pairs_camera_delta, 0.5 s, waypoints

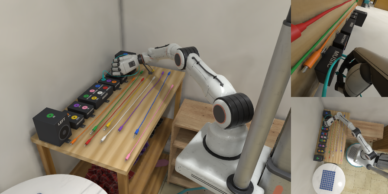R -217 -177 1573, -80 2 60, -52 47 -71, 0, tips 23 60 154, 25 85 156, 9 64 89, -14 61 79, -31 59 72. Base. Camera 1620, 1 -84 -55

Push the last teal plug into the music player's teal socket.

position x=+1 y=+10 z=+5 rotation rx=-0.1 ry=+0.2 rz=-0.3 thumb thumb_x=+6 thumb_y=+25 thumb_z=-17 index index_x=+6 index_y=-26 index_z=-16 middle middle_x=+0 middle_y=+0 middle_z=+0 ring ring_x=+0 ring_y=+0 ring_z=+0 little little_x=+1 little_y=+0 little_z=+0 | base forward=+0 left=+0 turn_left=+0.0
